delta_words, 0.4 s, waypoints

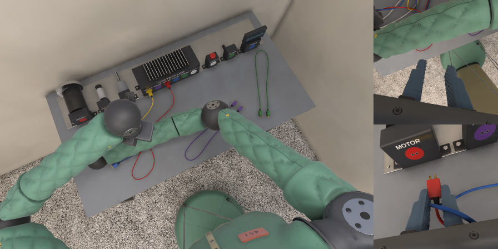R -427 1082 258, -37 67 64, 90 8 43, 17. L -147 743 168, 0 100 0, 98 0 -18, 28. Base. Camera 1141, 1 96 27, 100 -1 0

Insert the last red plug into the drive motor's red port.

R left 46 down 17 away 23 tipaway 2 tipright 4 close 17 L up 1 tipaway 0 B500500500
